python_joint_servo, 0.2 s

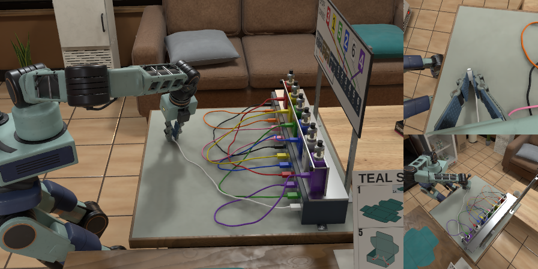R joints -97 -70 -102 118 -52 59 -69, 414 -74 803, 2 43 -90, 100 -3 0, 12. Torso joints 271. Base. Camera -139 -1312 1623, 40 75 -52, 87 -49 -3
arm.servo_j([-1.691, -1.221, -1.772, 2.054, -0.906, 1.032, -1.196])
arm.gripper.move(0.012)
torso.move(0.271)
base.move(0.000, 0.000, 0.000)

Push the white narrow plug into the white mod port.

arm.servo_j([-1.690, -1.217, -1.765, 2.049, -0.900, 1.040, -1.198])
arm.gripper.move(0.007)
